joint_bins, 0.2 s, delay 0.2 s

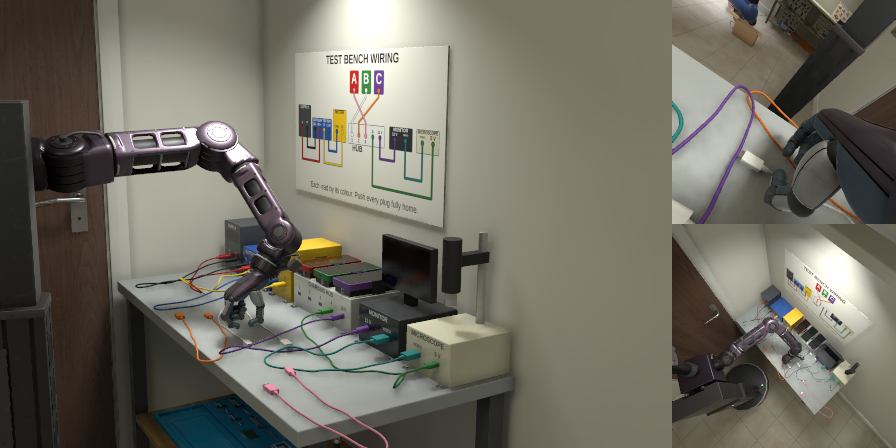R joints 114 70 111 88 36 64 -45, -57 -492 27, -8 -1 -100, -17 99 0, 8, tips 14 24 90, 15 54 91, 5 36 62, -9 34 55, -18 33 50. Torso joints 644. Base. Camera -1525 -299 523, 95 -25 -19, -25 -97 0

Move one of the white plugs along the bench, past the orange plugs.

127 134 137 124 122 122 134 29 128 128 128 128 128 128 128 128 128 128 128 128 128 128 128 128 128 128 128
